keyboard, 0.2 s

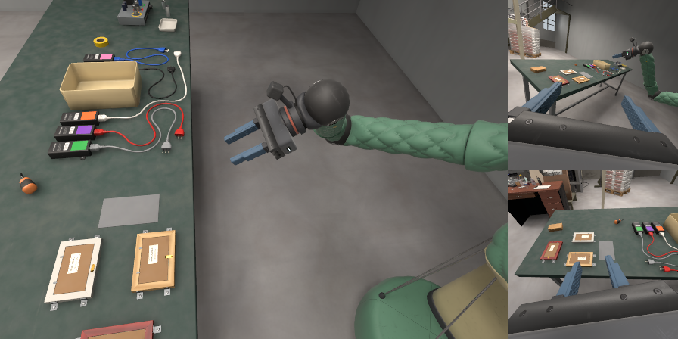R -12 453 417, -85 50 -19, -29 -15 94, 44. L 296 471 -121, -71 7 70, 70 -2 71, 110. Camera 1604, 5 78 62, 100 -7 0

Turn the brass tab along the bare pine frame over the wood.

R> a28 f35 s21 k1 e2 l4 x1
